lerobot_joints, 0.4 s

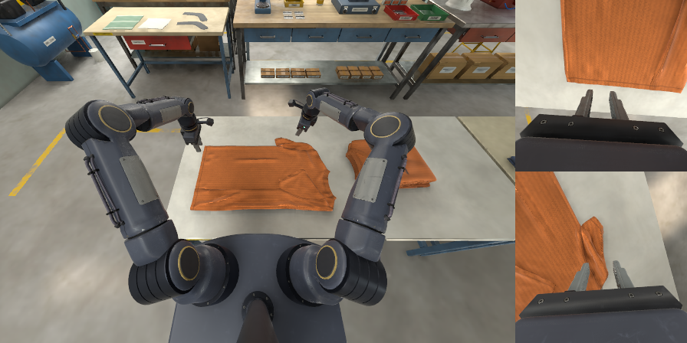R joints 15 62 31 57 -50 58 130, 689 -209 943, 24 9 -97, 92 -35 20, 44. L joints 13 51 11 71 -32 61 -80, 587 279 931, -1 -1 -100, -100 0 1, 30. Torso joints 579. Base. Head 0 58. Camera 46 0 1578, 53 0 -85, 0 -100 0
{"right_j1.pos": 15.3, "right_j2.pos": 62.1, "right_j3.pos": 30.9, "right_j4.pos": 57.3, "right_j5.pos": -49.7, "right_j6.pos": 57.6, "right_j7.pos": 129.5, "right_grip.pos": 40, "left_j1.pos": 13.1, "left_j2.pos": 51.1, "left_j3.pos": 10.8, "left_j4.pos": 70.7, "left_j5.pos": -32.5, "left_j6.pos": 60.9, "left_j7.pos": -79.6, "left_grip.pos": 28, "t1.pos": 579.2, "forward.pos": 0.0, "left.pos": 0.0, "turn_left.pos": 0.0, "pan.pos": 0.1, "tilt.pos": 58.0}

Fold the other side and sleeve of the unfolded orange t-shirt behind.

{"right_j1.pos": 15.4, "right_j2.pos": 61.6, "right_j3.pos": 30.9, "right_j4.pos": 58.2, "right_j5.pos": -49.7, "right_j6.pos": 57.3, "right_j7.pos": 129.9, "right_grip.pos": 40, "left_j1.pos": 13.1, "left_j2.pos": 50.5, "left_j3.pos": 10.8, "left_j4.pos": 71.4, "left_j5.pos": -32.5, "left_j6.pos": 60.6, "left_j7.pos": -79.5, "left_grip.pos": 28, "t1.pos": 579.1, "forward.pos": 41.9, "left.pos": -3.9, "turn_left.pos": 0.0, "pan.pos": 0.0, "tilt.pos": 57.9}
